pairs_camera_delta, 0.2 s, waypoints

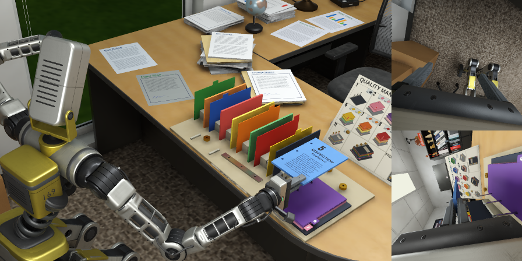R 328 154 1573, 79 -35 50, -1 81 58, 6. L -527 -165 1989, -2 81 59, 76 39 -51, 110. Base. Camera 1972, 2 -81 -59

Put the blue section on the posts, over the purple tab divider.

R: position x=+11 y=+47 z=+13 rotation rx=+0.5 ry=+0.0 rz=+0.7 grip=-6 | L: position x=+0 y=+0 z=+0 | base forward=+0 left=+0 turn_left=+0.0
